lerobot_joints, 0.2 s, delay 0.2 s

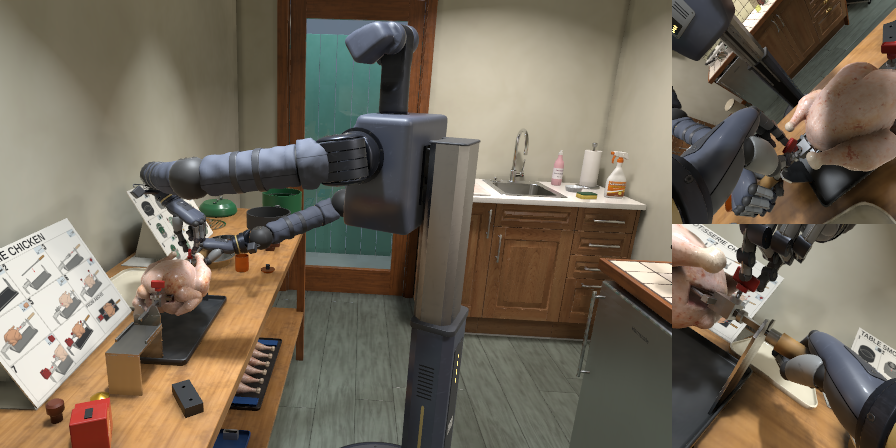R joints 47 12 -80 71 -36 -18 96, 608 131 77, 42 47 -78, 63 46 62, 0, tips 43 77 90, 19 38 69, 5 36 67, -10 34 62, -21 32 59. L joints 79 27 -88 57 110 -109 -133, 539 211 178, 0 0 -100, 97 24 0, 3, tips 11 -34 124, 16 -60 125, 6 -44 74, -10 -41 66, -22 -39 59. Torso joints 822. Base. Camera -395 1114 613, 45 -85 -27, -88 -48 4
{"right_j1.pos": 46.6, "right_j2.pos": 11.7, "right_j3.pos": -80.4, "right_j4.pos": 70.8, "right_j5.pos": -35.9, "right_j6.pos": -17.5, "right_j7.pos": 95.9, "right_grip.pos": 0, "right_thumb_x.pos": 42.9, "right_thumb_y.pos": 76.6, "right_thumb_z.pos": 89.8, "right_index_x.pos": 19.2, "right_index_y.pos": 37.8, "right_index_z.pos": 68.7, "right_middle_x.pos": 4.8, "right_middle_y.pos": 36.3, "right_middle_z.pos": 67.4, "right_ring_x.pos": -10.0, "right_ring_y.pos": 33.7, "right_ring_z.pos": 62.4, "right_little_x.pos": -20.8, "right_little_y.pos": 32.4, "right_little_z.pos": 58.7, "left_j1.pos": 79.3, "left_j2.pos": 27.4, "left_j3.pos": -87.9, "left_j4.pos": 57.3, "left_j5.pos": 109.8, "left_j6.pos": -108.7, "left_j7.pos": -133.0, "left_grip.pos": 3, "left_thumb_x.pos": 10.7, "left_thumb_y.pos": -34.1, "left_thumb_z.pos": 123.9, "left_index_x.pos": 15.6, "left_index_y.pos": -59.6, "left_index_z.pos": 125.3, "left_middle_x.pos": 6.4, "left_middle_y.pos": -43.8, "left_middle_z.pos": 74.2, "left_ring_x.pos": -9.6, "left_ring_y.pos": -40.6, "left_ring_z.pos": 65.5, "left_little_x.pos": -21.7, "left_little_y.pos": -38.5, "left_little_z.pos": 59.2, "t1.pos": 821.6, "forward.pos": 0.0, "left.pos": 0.0, "turn_left.pos": 0.0}

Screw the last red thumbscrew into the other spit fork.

{"right_j1.pos": 44.4, "right_j2.pos": 11.8, "right_j3.pos": -76.9, "right_j4.pos": 70.6, "right_j5.pos": -38.4, "right_j6.pos": -14.2, "right_j7.pos": 98.3, "right_grip.pos": 0, "right_thumb_x.pos": 40.2, "right_thumb_y.pos": 85.0, "right_thumb_z.pos": 80.1, "right_index_x.pos": 19.8, "right_index_y.pos": 38.1, "right_index_z.pos": 61.2, "right_middle_x.pos": 4.0, "right_middle_y.pos": 40.1, "right_middle_z.pos": 64.5, "right_ring_x.pos": -10.4, "right_ring_y.pos": 37.3, "right_ring_z.pos": 61.2, "right_little_x.pos": -19.3, "right_little_y.pos": 34.8, "right_little_z.pos": 55.7, "left_j1.pos": 77.2, "left_j2.pos": 37.2, "left_j3.pos": -81.8, "left_j4.pos": 66.4, "left_j5.pos": 116.5, "left_j6.pos": -94.6, "left_j7.pos": -102.3, "left_grip.pos": 1, "left_thumb_x.pos": 12.8, "left_thumb_y.pos": -34.6, "left_thumb_z.pos": 123.6, "left_index_x.pos": 15.8, "left_index_y.pos": -58.4, "left_index_z.pos": 126.0, "left_middle_x.pos": 6.2, "left_middle_y.pos": -44.0, "left_middle_z.pos": 73.9, "left_ring_x.pos": -9.6, "left_ring_y.pos": -40.6, "left_ring_z.pos": 65.6, "left_little_x.pos": -21.5, "left_little_y.pos": -38.6, "left_little_z.pos": 59.2, "t1.pos": 821.7, "forward.pos": 0.0, "left.pos": 0.0, "turn_left.pos": 0.0}
